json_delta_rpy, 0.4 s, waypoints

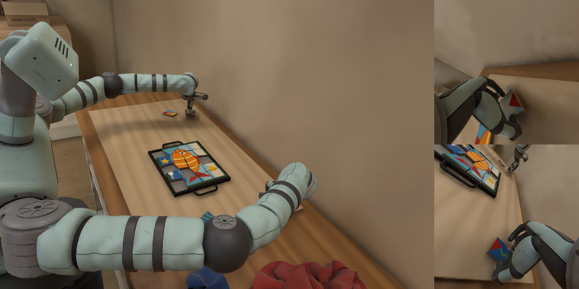R 687 -202 27, 0 0 -100, 44 90 0, 27, tips 13 12 91, 13 66 91, 5 36 62. L 720 418 32, 0 0 -100, -49 -87 0, 27, tips 13 -12 91, 13 -66 92, 6 -38 53. Base. Camera 190 -632 627, 47 70 -54, 86 -50 10

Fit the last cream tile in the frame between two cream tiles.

{"right": {"position": {"x": -0.3, "y": 0.0, "z": 0.2}, "thumb": {"thumb_x": -0.4, "thumb_y": -0.4, "thumb_z": -0.1}, "index": {"index_x": -0.8, "index_y": -0.1, "index_z": 0.0}, "middle": {"middle_x": 0.0, "middle_y": 0.3, "middle_z": -0.3}}, "left": {"position": {"x": -18.6, "y": -58.9, "z": 30.3}, "rotation": {"roll": 0.2, "pitch": 0.0, "yaw": -27.0}, "grip": 0.15, "thumb": {"thumb_x": 0.0, "thumb_y": -6.3, "thumb_z": -1.2}, "index": {"index_x": 1.0, "index_y": 6.6, "index_z": -1.9}, "middle": {"middle_x": 0.0, "middle_y": -0.1, "middle_z": -0.2}}, "base": {"forward": -0.1, "left": 0.1, "turn_left": 0.0}}
